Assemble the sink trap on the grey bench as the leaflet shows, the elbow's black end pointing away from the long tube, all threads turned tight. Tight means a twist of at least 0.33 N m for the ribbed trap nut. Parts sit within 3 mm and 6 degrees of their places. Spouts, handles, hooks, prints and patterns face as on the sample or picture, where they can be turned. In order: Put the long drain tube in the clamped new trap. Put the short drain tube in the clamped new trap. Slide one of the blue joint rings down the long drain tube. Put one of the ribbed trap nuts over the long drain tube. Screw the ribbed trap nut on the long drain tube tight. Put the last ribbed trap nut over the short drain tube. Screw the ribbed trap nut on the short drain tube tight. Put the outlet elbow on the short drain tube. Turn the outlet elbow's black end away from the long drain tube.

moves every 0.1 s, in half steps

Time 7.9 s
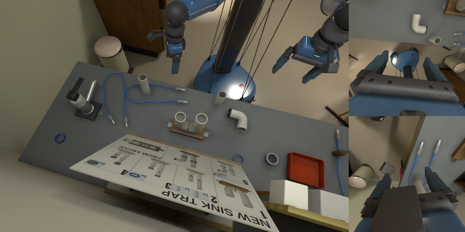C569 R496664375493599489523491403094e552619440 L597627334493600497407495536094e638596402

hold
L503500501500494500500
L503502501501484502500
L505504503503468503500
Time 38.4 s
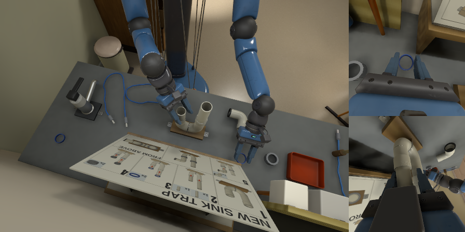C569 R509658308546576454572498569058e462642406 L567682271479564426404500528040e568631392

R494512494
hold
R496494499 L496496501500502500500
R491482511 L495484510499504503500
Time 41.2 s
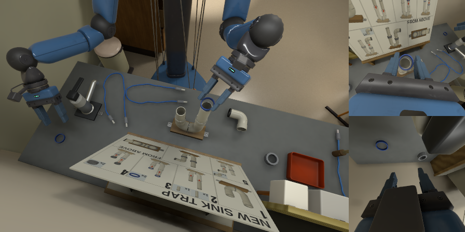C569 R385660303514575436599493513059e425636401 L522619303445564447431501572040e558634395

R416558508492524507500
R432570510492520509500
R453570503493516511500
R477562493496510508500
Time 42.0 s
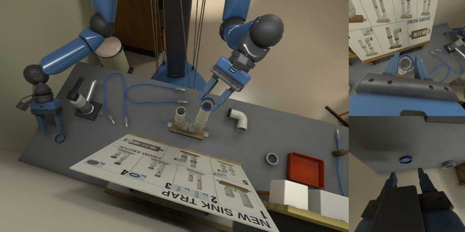C569 R371680302499572430600500498059e424636403 L522619303445564446431501572040e558634395

hold
hold
L501504497506502506500
L503506495513502513500
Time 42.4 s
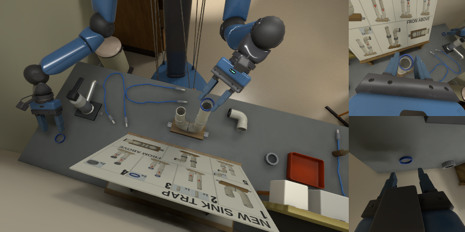C569 R371680302499572430600500498059e424636403 L522619303444564448431498572040e558634394

L504506494516500516500
L503508497515500514500
L501508497509500510500
L502508499506500504500
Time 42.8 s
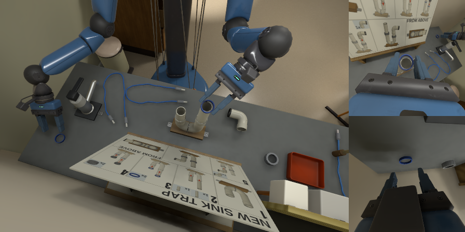C569 R371680302499572430600500498059e424636403 L523621302437563454432484572040e560632392

L501508502
hold
L497502503
L495500504
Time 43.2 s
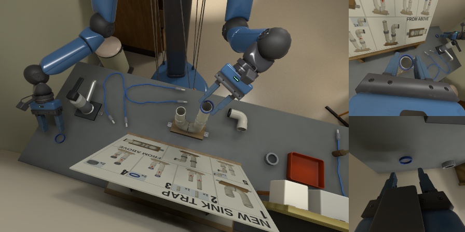C569 R371680302499572430600500498059e424636403 L523623302437563455432483571040e560633393

L497500505
L501500504497500499500
L501502504492500494500
L501502502488500489500
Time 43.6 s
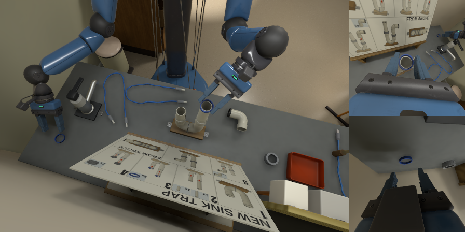C569 R371680302499572430600500498059e424636403 L522623303439563453432488572040e560633394

L499502503487500487500
L498502501487500487500
L498504501491500490500
L500506500494500494500
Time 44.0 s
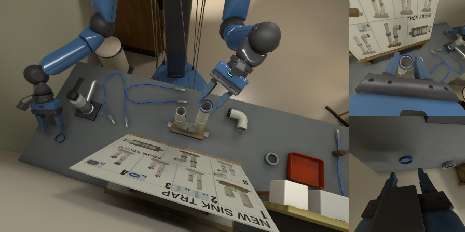C569 R371680302499572430600500498059e424636403 L522624303444564448431499572040e558635396

L500506500
L500508500
L502510499
L502510499
